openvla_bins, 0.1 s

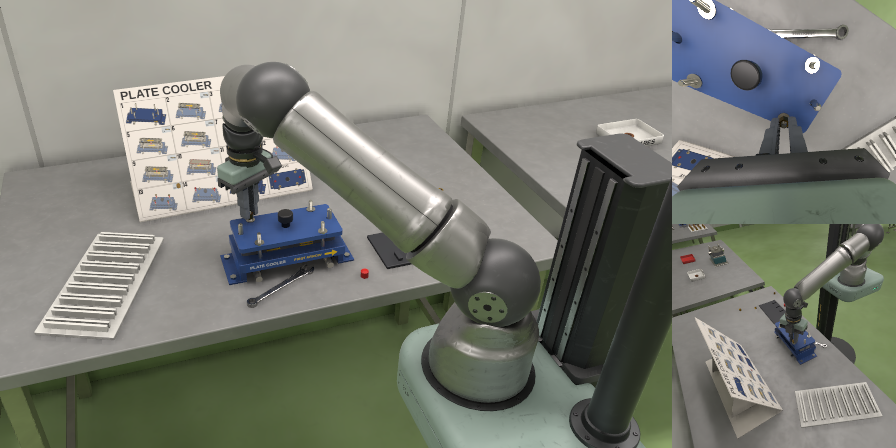R -180 -28 1341, -2 82 57, -65 42 -63, 12. Camera 856, 2 -82 -57

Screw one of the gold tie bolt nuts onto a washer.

128 128 128 128 129 129 63
